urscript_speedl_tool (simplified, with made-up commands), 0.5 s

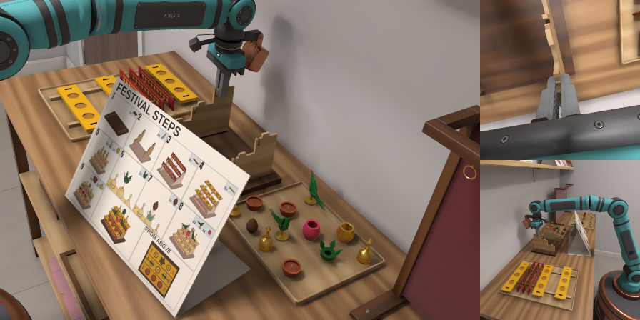R 12 629 1164, -5 100 3, -52 -5 85, 5. Base. Camera 1543, 6 59 81, 100 -10 0

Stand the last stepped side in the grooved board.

speedl(in_tool([-0.001, -0.002, 0.019, 0.00, 0.00, 0.00]), a=5)
rq_move(255)
set_base([0.000, 0.000, 0.000])
